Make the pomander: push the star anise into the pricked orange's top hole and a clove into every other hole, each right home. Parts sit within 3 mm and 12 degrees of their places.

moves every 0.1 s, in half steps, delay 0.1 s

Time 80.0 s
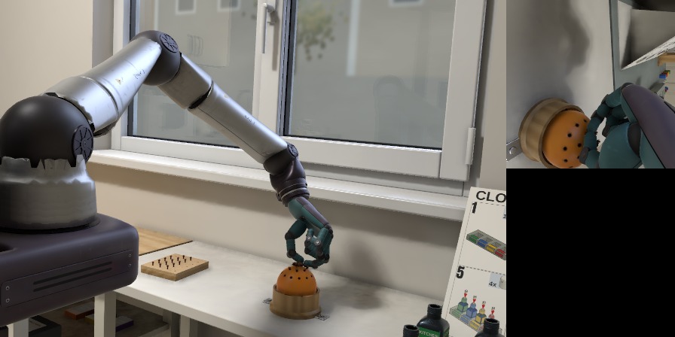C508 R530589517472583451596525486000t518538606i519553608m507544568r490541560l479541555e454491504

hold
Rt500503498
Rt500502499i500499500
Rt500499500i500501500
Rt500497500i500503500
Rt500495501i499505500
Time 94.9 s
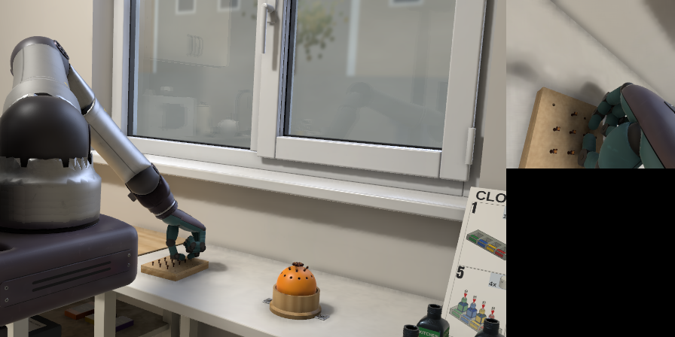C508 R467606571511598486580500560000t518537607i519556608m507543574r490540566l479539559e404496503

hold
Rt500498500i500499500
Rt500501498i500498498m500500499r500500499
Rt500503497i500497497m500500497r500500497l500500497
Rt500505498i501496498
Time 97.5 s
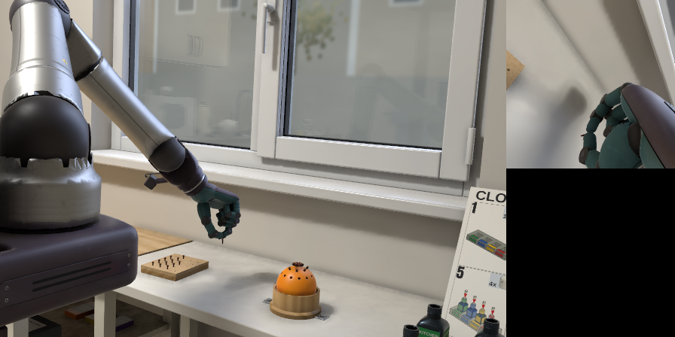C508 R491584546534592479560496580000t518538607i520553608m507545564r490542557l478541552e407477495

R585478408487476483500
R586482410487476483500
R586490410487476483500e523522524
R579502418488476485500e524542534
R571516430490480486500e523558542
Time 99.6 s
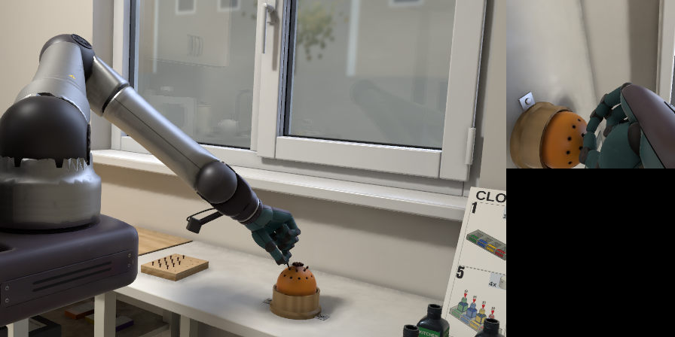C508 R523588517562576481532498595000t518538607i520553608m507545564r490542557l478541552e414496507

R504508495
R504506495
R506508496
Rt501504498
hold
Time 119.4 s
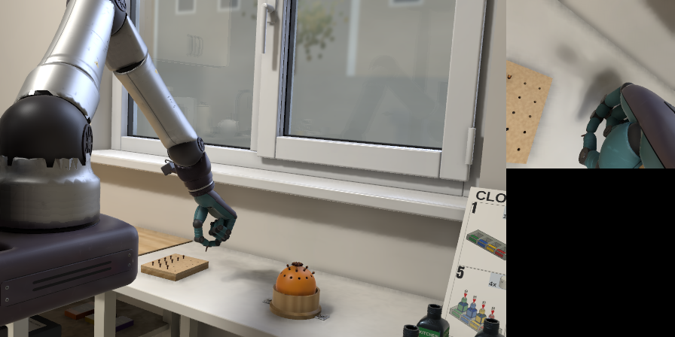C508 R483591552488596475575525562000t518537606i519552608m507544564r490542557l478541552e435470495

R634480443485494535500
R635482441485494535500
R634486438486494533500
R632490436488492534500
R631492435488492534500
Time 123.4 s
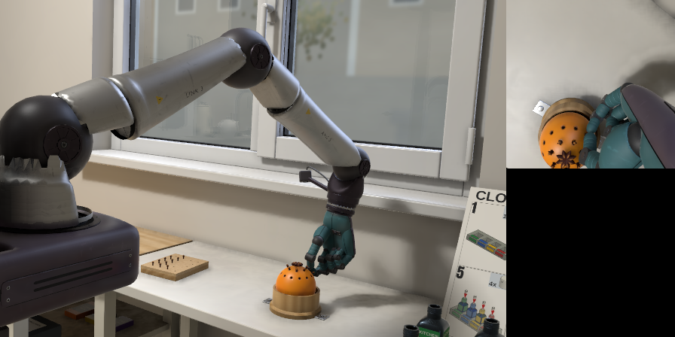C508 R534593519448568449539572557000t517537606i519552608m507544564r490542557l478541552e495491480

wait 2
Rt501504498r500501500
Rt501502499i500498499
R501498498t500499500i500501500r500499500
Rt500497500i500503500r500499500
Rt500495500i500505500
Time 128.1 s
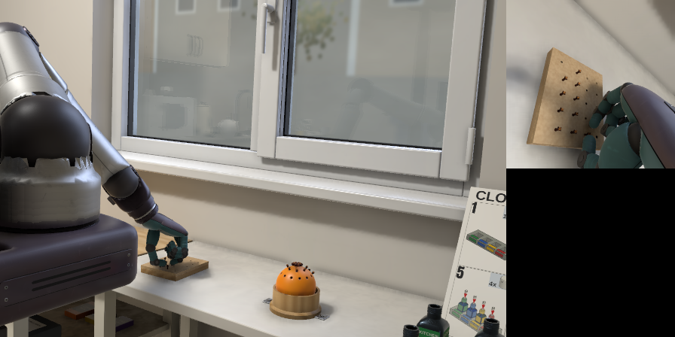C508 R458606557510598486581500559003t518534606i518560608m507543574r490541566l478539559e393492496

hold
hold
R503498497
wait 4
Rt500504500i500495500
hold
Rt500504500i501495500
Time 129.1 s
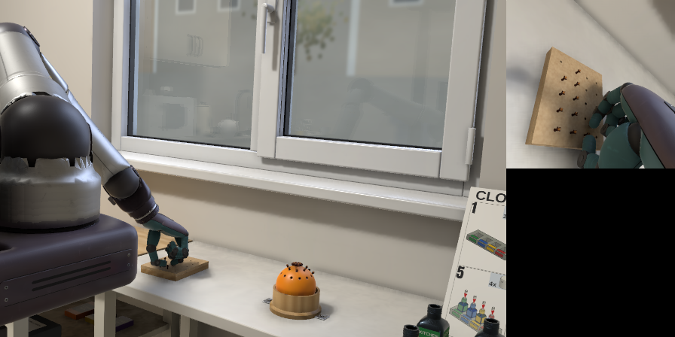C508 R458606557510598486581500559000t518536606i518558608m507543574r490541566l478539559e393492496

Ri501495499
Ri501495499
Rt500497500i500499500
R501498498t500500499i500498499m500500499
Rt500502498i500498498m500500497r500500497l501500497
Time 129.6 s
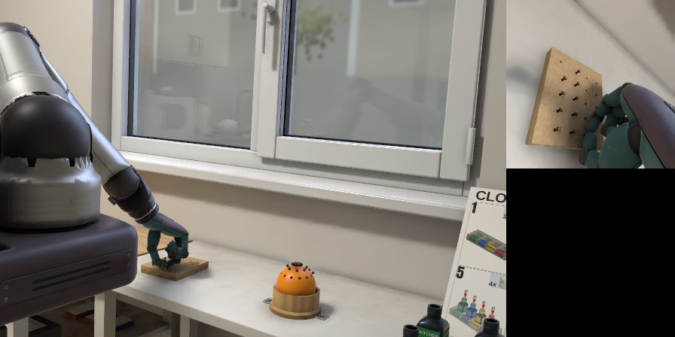C508 R458606557510598486581500559000t518537606i519553608m507543574r490541566l478539559e393491496

Rt500504498i500496498
Rm500500497
Rm500500497r500500497l500500498
Rt500503499i500498499m500500497l500500498
Rt500502499m500500497r500500497l500501498
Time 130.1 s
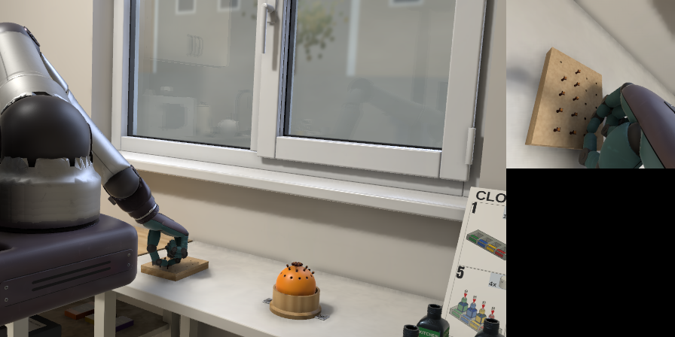C508 R458606557510598486581500559000t517537606i519552608m507543570r490541562l479539556e393491497

Rr499501499
R499494497
R501490498
R501480498
R503472497497498501500
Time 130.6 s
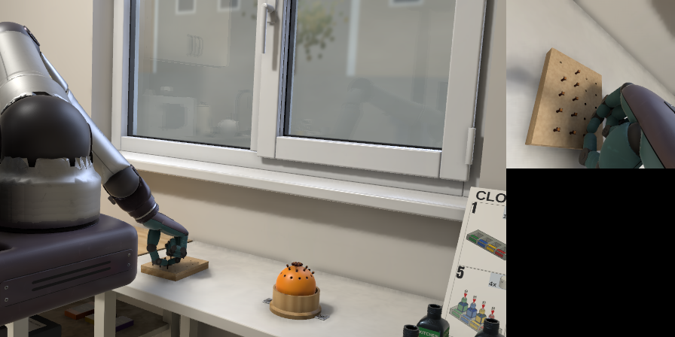C508 R458605557510598486581500559000t517537606i519552608m507543568r490541560l479540554e393490496

R513460494492496504500
R531450490486494508500
R559444484480492514500
R588446475476490519500
R610454468473488520500
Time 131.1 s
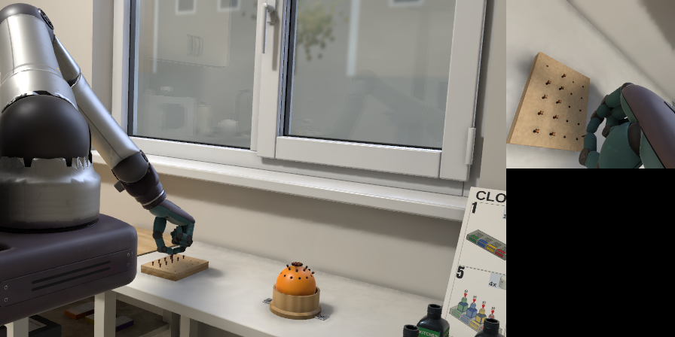C508 R463597555507598480579507561000t517537606i519552608m507543567r490541560l479540554e402481496

R623464462471486521500
R627470462469486521500
R627476462469486521500
R627478462471486521500
R626482459471486521500
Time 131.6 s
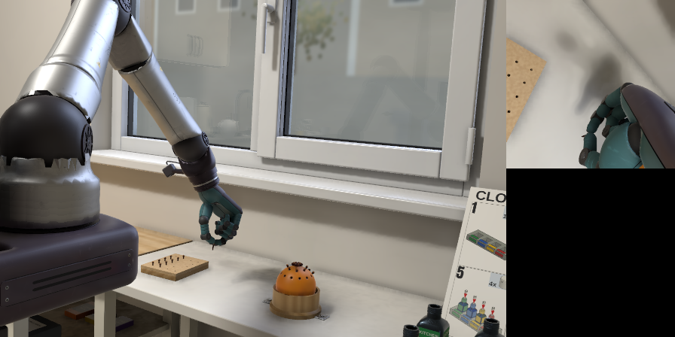C508 R487589548496591459570532564000t517537606i519552608m507543567r490541560l479540554e435471496

R629484458471488521500
R627488455471488521500
R625490455471486521500
R625494450471486521500
R614500446472486519500
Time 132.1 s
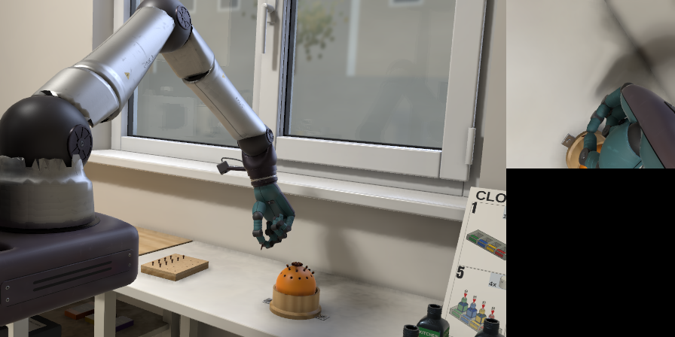C508 R514586539488578439557556560000t517537606i519552608m507543567r490541560l479540554e462478495

R599510440472488517500
R569518445477490515500
R538524450483492511500
R513520464489496507500
hold
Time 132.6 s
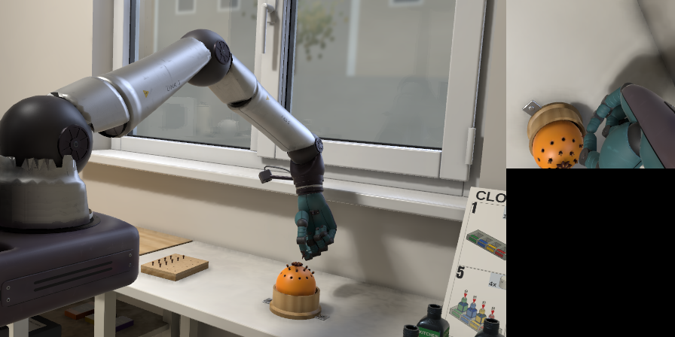C508 R533588527484564425544573553000t517537606i519552608m507543567r490541560l479540554e478491494

R499504491
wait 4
R498500499
hold
hold
R496500499
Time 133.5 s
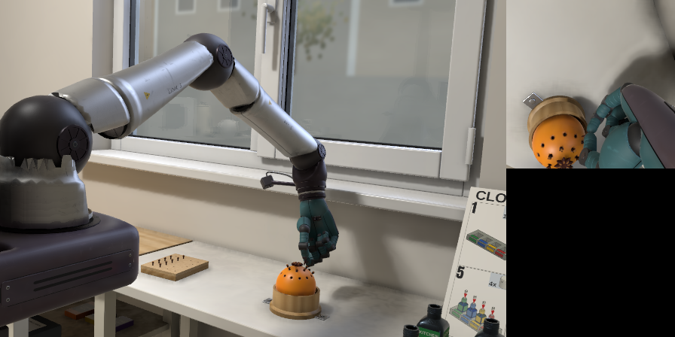C508 R533589525484562423542575551000t517537606i519552608m507543567r490541560l479540554e478492494

R494502498
R492504497
R494504493
R495504492
R495504490
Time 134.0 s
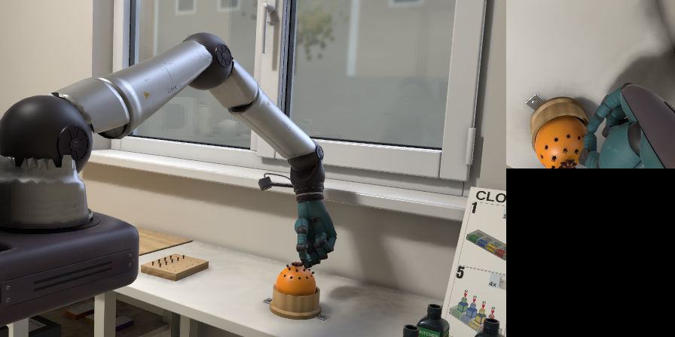C508 R532590524484562423542575551000t517537606i519552608m507543567r490541560l479540554e478491494

R497506490
R497506490503502503500
R498506489503504503500
R498504489505506504500
R497504490
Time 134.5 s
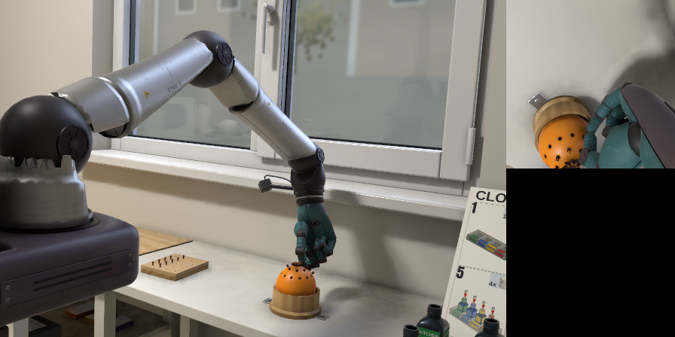C508 R531592523482562424542575551000t517537606i519552608m507543567r490541560l479540554e478491494

R496504492
R496504492
R496504492
R498504493
hold
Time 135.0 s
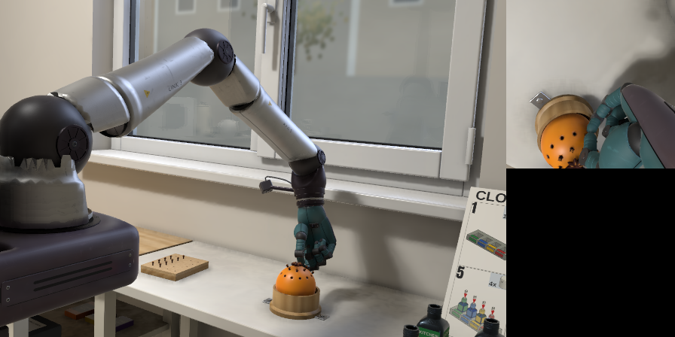C508 R531593521481563425542574552000t517537606i519552608m507543567r490541560l479540554e479490493

hold
R498500495
Rt500501500i500499500
R499500497t500499500i500501500
Rt500496501i500503500
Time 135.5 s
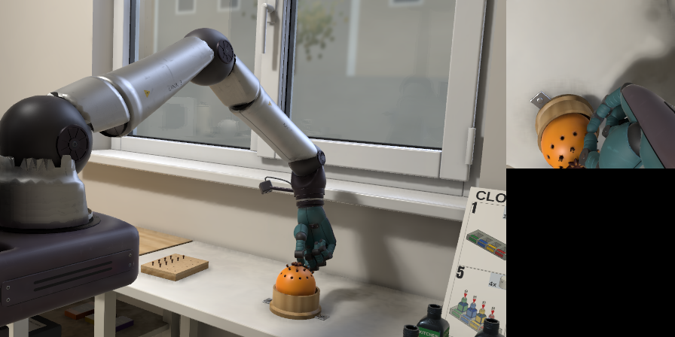C508 R531593521481563425542574552000t517537606i519552608m507543567r490541560l479540554e479490493

Rt500495502i499504500
Rt500496500
Rt500501499i499505500m500500502r500500502l500500502
Rt500502499m500501503r500498503l500499504
Rm499501504r500499505
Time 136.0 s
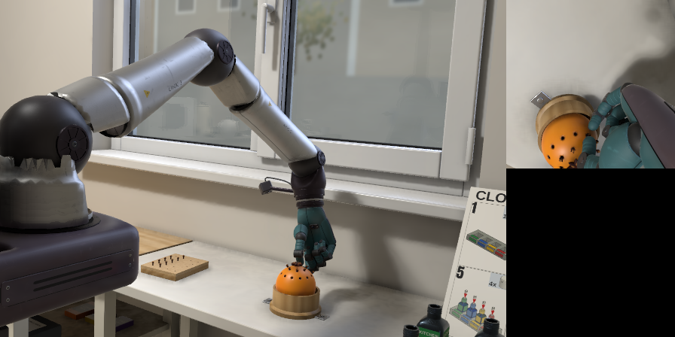C508 R531593521481563425542575552002t517533606i518558607m507543568r490541561l478540555e479490493

R501494503m499501503r500499503
R504490508502500501500r500500502l501500502
R505484517504496500500m500500502r500500501
R502478524508490501500r500500501
R487474540515482501500
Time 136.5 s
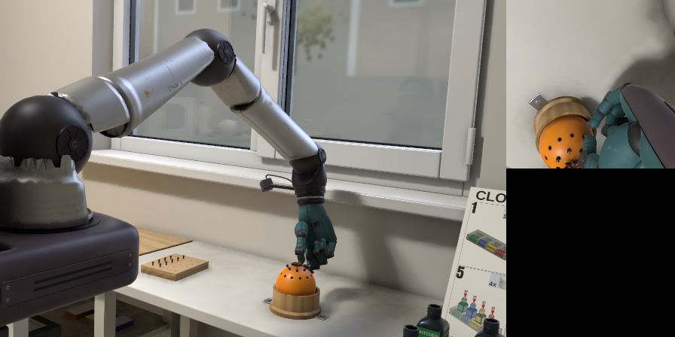C508 R531592523482564425542574553003t517534606i518560608m506544572r490540565l479539559e479490493

R471472555520474503500m500500502
R448478566525468503500
R432484569528464504500
R419490568528462504500
R416492567530462505500
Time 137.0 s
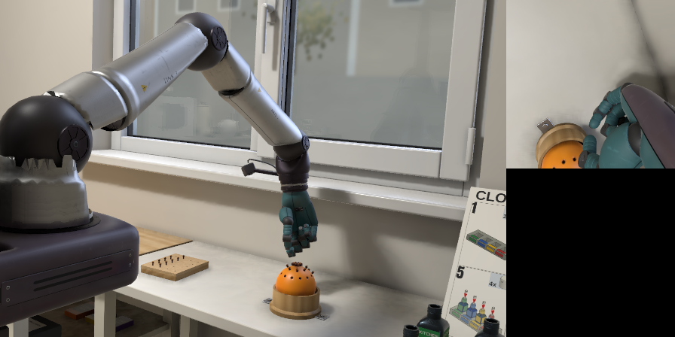C508 R523588536495575434527565571002t517535606i518560608m506544574r490540566l479539559e475484492

R413496564530462505500
R413498562530462505500
R412500559530462505500
R412502559530462505500
R410504559530462505500
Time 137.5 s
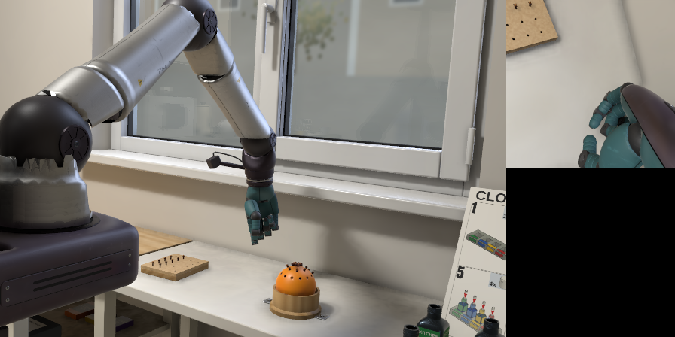C508 R505588551509587452502548588002t517535606i518560608m506544574r490540566l479539559e471476489

R410504559530462505500
R410506559530464505500
R411508557530464505500
R412510555530462505500
R412512555530462505500
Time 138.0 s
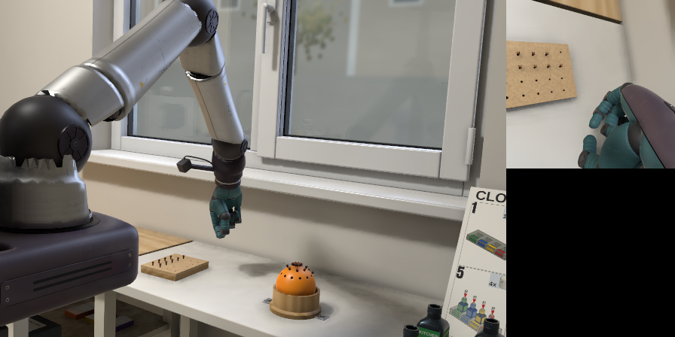C508 R486590565516596476475528593002t517535606i518560608m506544574r490540566l479539559e471474487

R414518554530462505500
R417524552530462507500
R426534545528464506500
R439538537524468505500
R462540522520476503500
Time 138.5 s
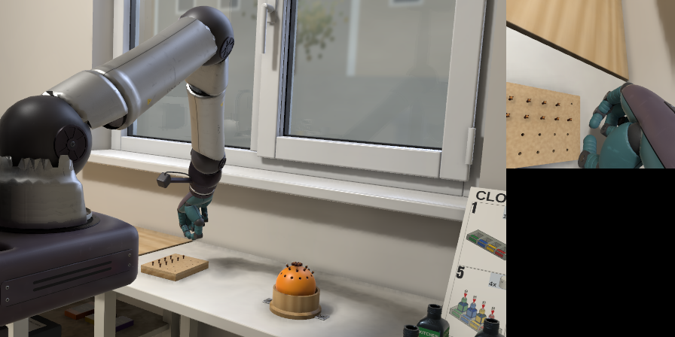C508 R468595577516599500449508586002t517535606i518560608m506544574r490540566l479539559e479481488

R479536511514484503500
R493524502510490502500
hold
hold
hold
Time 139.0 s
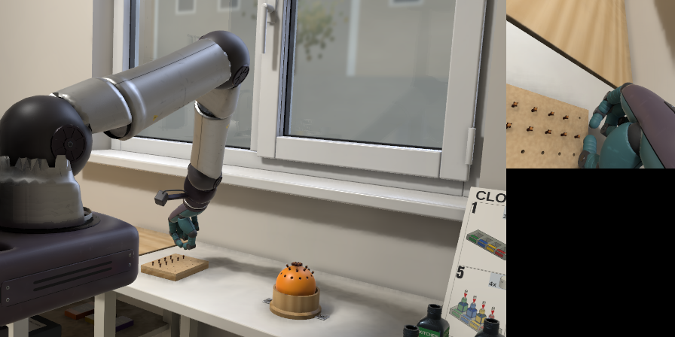C508 R464601580514598510441500581002t517535606i518560608m506544574r490540566l479539559e486491488

hold
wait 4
R501510496
R501518496
R501524496
R501520498
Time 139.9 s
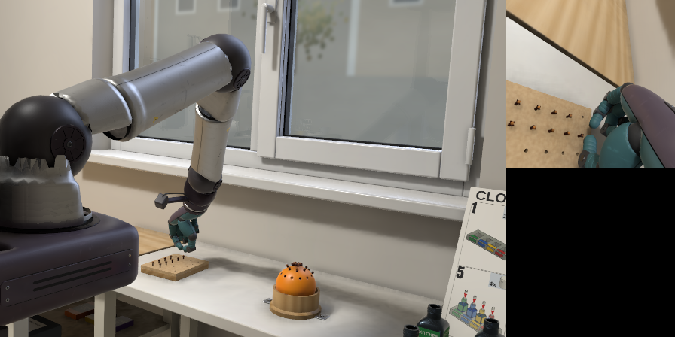C508 R465603580514598510441500581002t517535606i518560608m506544574r490540566l479539559e486492488

R499514497
hold
R501502498
hold
hold
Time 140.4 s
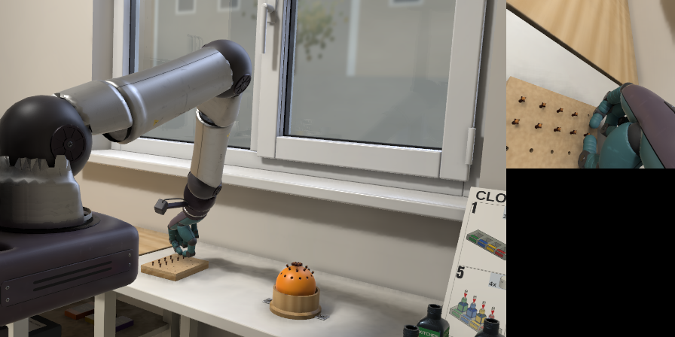C508 R464606580514598510441500581002t517535606i518560608m506544574r490540566l479539559e487495489

hold
hold
Rt501504500i501495500
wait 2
Ri500495500
Rt500501500
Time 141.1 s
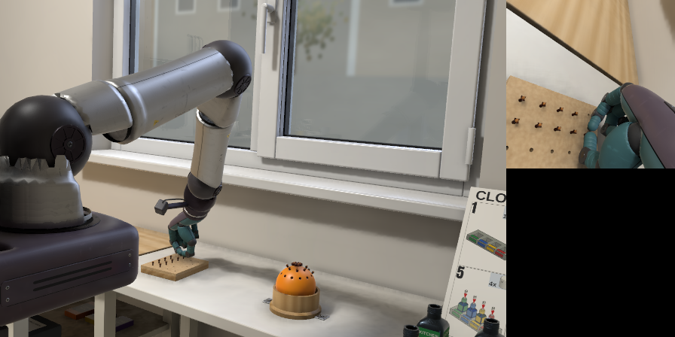C508 R465606580514598510441500581000t518538606i519555608m506544574r490540566l479539559e487495489

Rt500497500i499500500
Rt500500499i500499499m500500499r500500499l500500499
Rt500504498i501496498m500500497r500500497l500500497
hold
Rm500500497r500500497
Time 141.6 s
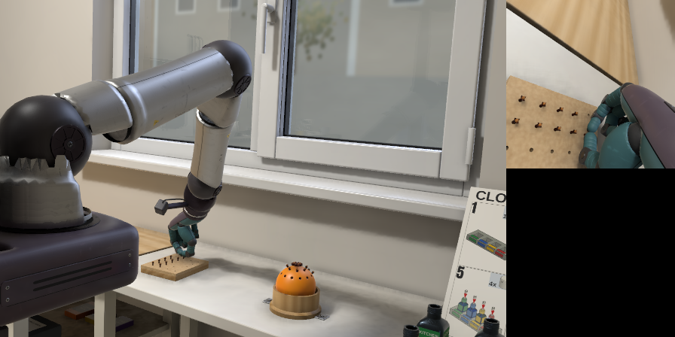C508 R465606580514598510441500581000t518538606i519553608m506544573r490540564l479539558e487495489

Rm500500497r500500497l501501498
Rm500500497l501501498
Rm500500497r500500497l501501498
Rm500500497r500501497l500500498
R501496498
R501490498m500500497l500501498
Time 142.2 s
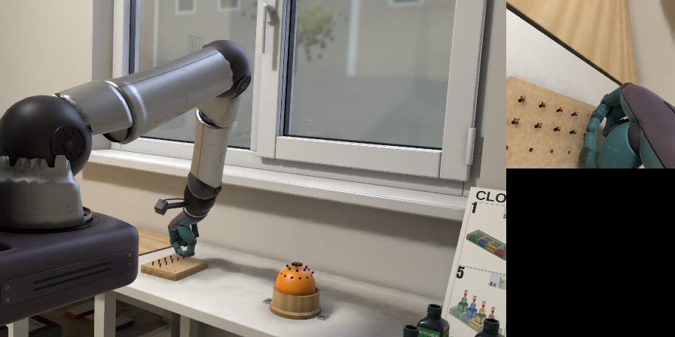C508 R465606580514598510441500581000t518538606i519553608m506544567r490540559l479540554e487495489

R501482498498500499500
R501470498496502499500r500501499
R509458493492504499500
R521448482486506497500
R547444466479508494500e464438493
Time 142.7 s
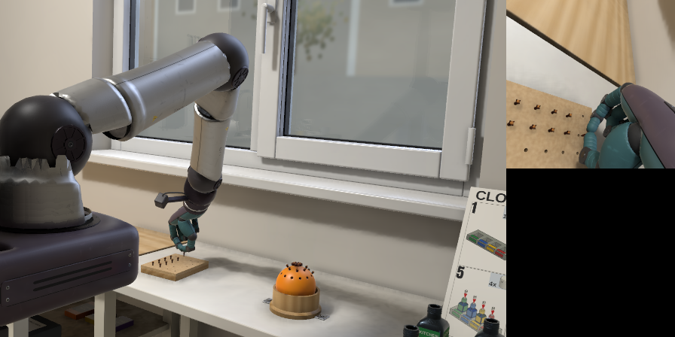C508 R465601579515599507442503581000t518538606i519553608m506544565r490541558l478541552e484489489

R567446450471510491500
R589454437467512492500
R598462430465512491500
R604470427465512491500
R602476425463512491500
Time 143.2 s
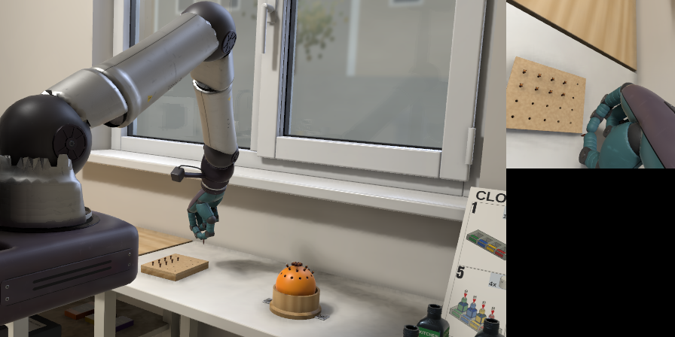C508 R479592569520597488448521583000t518538606i519553608m506544565r490542557l479541552e479479486

R602480425463512491500
R603482423464514489500
R603484423464514489500
R603486423464514489500
R602492420463512491500
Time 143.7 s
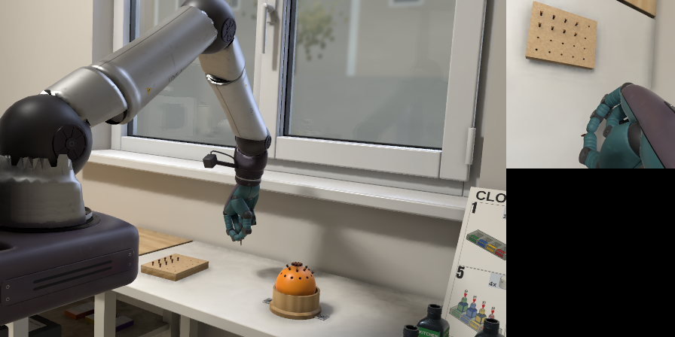C508 R502587552524589461458546579000t518538606i519553608m506544565r490542557l479541552e479477485

R599496417465512491500
R591504416467512492500
R577510420469510491500
R556518429473508492500
R535522445479506494500
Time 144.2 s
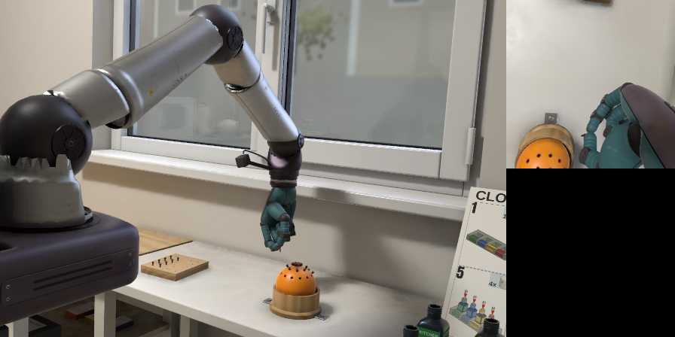C508 R522586534524574438469567568000t518538606i519553608m506544565r490542557l479541552e483482485

R518520462487506495500
R506512479
hold
hold
R500498500500498500500
